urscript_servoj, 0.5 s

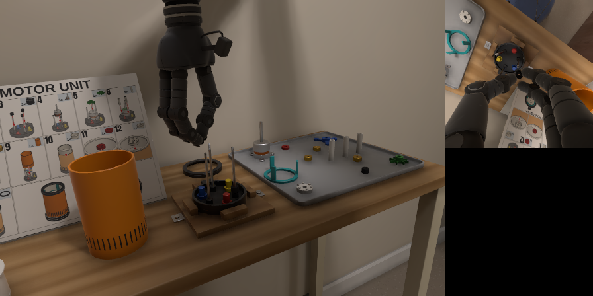R joints 96 21 -114 122 -69 -7 92, 560 -14 168, 0 0 -100, -11 99 0, 5, tips 0 -16 176, 15 14 178, -15 8 177. Torso joints 903. Base. Camera 163 308 307, 68 -66 -32, -71 -70 -7
servoj([1.6686, 0.3641, -1.9851, 2.1268, -1.2050, -0.1189, 1.6072])
rq_move(247)
set_thumb([0.000, -0.016, 0.176])
set_index([0.015, 0.014, 0.178])
set_middle([-0.015, 0.008, 0.177])
set_torso([0.903])
set_base([0.000, 0.000, 0.0000])

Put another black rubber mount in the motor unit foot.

servoj([1.6485, 0.3684, -1.9962, 2.1307, -1.1987, -0.1459, 1.6046])
rq_move(255)
set_thumb([0.000, -0.013, 0.175])
set_index([0.015, 0.010, 0.177])
set_middle([-0.015, 0.009, 0.178])
set_base([0.000, 0.000, -0.0005])
